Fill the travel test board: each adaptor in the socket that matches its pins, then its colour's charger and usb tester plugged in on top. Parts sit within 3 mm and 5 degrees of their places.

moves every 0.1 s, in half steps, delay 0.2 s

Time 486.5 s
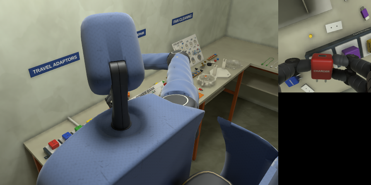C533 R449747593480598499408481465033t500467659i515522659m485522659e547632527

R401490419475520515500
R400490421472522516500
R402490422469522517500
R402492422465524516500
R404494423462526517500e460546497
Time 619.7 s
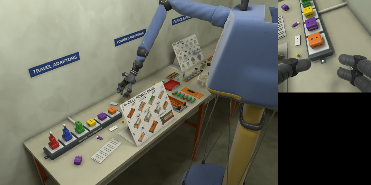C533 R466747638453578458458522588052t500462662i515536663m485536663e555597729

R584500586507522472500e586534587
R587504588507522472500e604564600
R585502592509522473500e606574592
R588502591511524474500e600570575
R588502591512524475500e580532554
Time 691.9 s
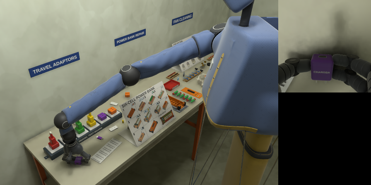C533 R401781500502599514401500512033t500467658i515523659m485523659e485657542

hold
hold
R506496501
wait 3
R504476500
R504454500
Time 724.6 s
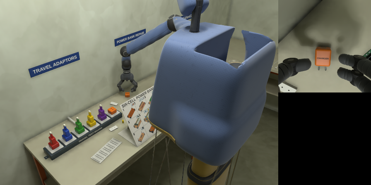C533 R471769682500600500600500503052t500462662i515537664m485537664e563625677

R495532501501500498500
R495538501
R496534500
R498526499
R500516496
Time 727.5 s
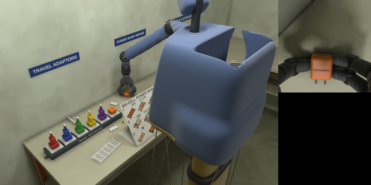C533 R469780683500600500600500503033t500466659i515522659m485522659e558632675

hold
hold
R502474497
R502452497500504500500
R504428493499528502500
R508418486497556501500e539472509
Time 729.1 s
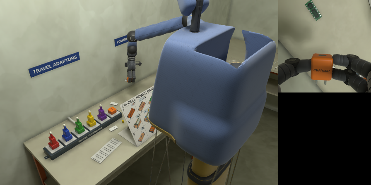C533 R479733668489599489497488401033t500466659i515522659m485522659e591621681

R524436440472590497500e568504496
R522444432469588498500e571510493
R519452421465586496500e571516490
R513462410461582496500e566522490
R499470402454580496500e563528488
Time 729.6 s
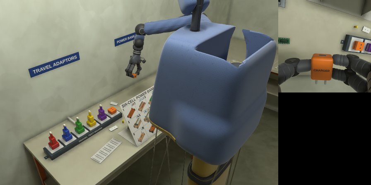C533 R485718651477594476427467440033t500466659i515522659m485522659e609622680

R485484399448576497500e554540487
R467494402445570498500e542544488
R448508407440564500500
R432516418436556502500
R420528430432548504500
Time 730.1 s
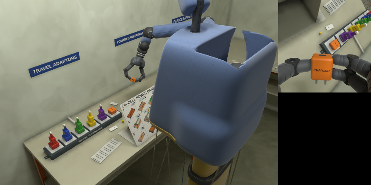C533 R477716626458579455410460514033t500466659i515522659m485522659e620632677

R418538443433542507500e500584484
R421546456436532511500e492586482
R425552465436526514500e488596477
R431564471438520515500
R434572475439516517500e468622463
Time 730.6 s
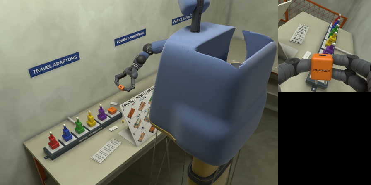C533 R457726613439544434422479559033t500466659i515522659m485522659e617654673

R439578478442512519500e458626457
R444580481447508520500e452632447
R458572485459506518500e459622443
R478558490477504512500e476588454
R492540493489504507500
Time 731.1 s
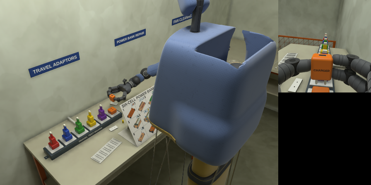C533 R443742609431506427427498569033t500467659i515522659m485522659e606684662

R498522496
R499510497497502501500
hold
hold
R499498497
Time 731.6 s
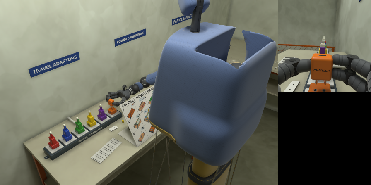C533 R442748609430499428428500570033t500467659i515522659m485522659e605692658

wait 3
R499500497502500501500
R499502497
R502504497503500499500
R502506497
R502504497503498499500
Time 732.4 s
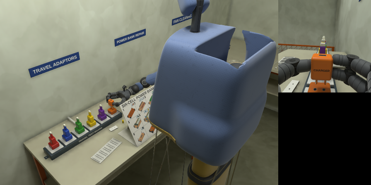C533 R442749609430500428428499570033t500467659i515522659m485522659e604692658

R502504497
R501506498
R502508497
R499508497
R499508497
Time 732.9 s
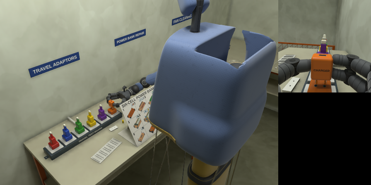C533 R443751609431501428428499569033t500467659i515522659m485522659e604692658

hold
R501502498
hold
R501498498
hold
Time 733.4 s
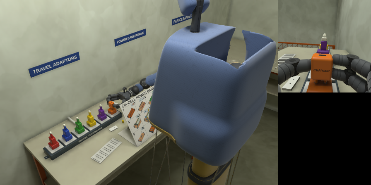C533 R443753609431501428428499569033t500466659i515522659m485522659e603692658

R501500498502500501500
R501508498
R501514498
R499516497
R501516498
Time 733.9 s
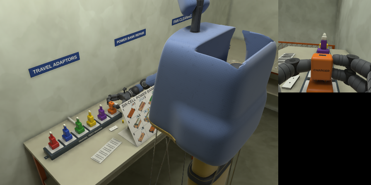C533 R443754609431501428428498569033t500466659i515522659m485522659e603693657

R501516498
R504518498
R502518497
R502514497
hold
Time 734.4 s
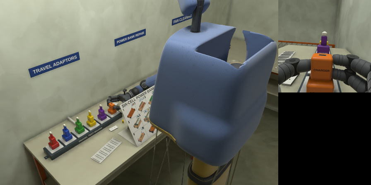C533 R443757609431501428428498569033t500466659i515522659m485522659e602694656

hold
R504502498t500517492i500486494m500486494
R504496498t500505498i500496499m500496499
R502494497t500499501i500501500m500501500
Rt500498504i500502500m500502500
Rt500499505i500503500m500503500
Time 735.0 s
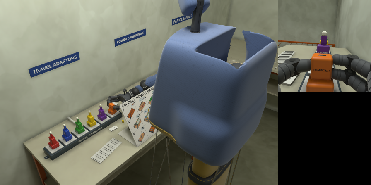C533 R443757609431501428428498569035t500465659i515523659m485522660e602694657

Rt500497508i500505500m500504500
Rt500495508i500513503m500513503
Rt500496504m500513503
Rt500498499i500508503m500509503
Rt500502494m500503501
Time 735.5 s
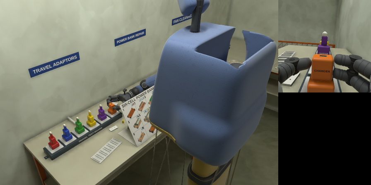C533 R443756609431501428428498569052t500459669i515534662m485534662e603694657

R498500499t500503493
hold
hold
hold
R507484504
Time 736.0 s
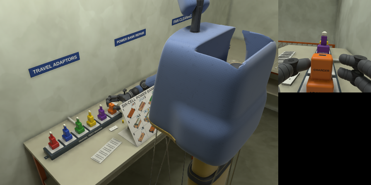C533 R443757609431501428428498569052t500462662i515537663m485537663e602694656

R515470514e518478513
R525454521e528468516
R528442523e535466516
R521430519e535466516
R513426510e529468514
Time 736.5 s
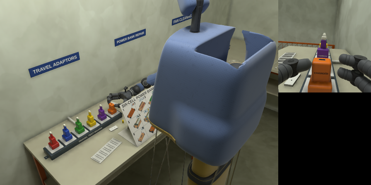C533 R447748613431501428428498569052t500462661i515537663m485537663e608688660

R505430503e521474512
R500444500e514480508
R499470497
hold
R500498496
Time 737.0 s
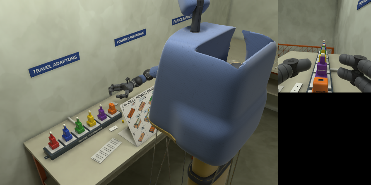C533 R449733615431501428428498569052t500462661i515537663m485537663e613682663

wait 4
R500498496
hold
hold
hold
B500500496
B500500484
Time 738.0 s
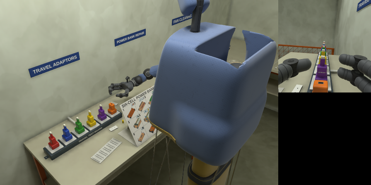C533 R449733615431501428428498569052t500462661i515537663m485537663e613682662

B500500467
B500500451
B500500440
B500500434
B500500432
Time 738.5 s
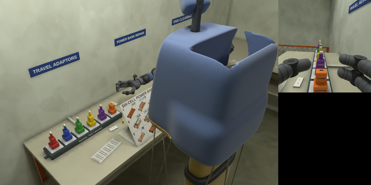C533 R467733629422501438438498578052t500462661i515537663m485537663e637682655

B500500436
B500500447
B500500460
B500500477
hold
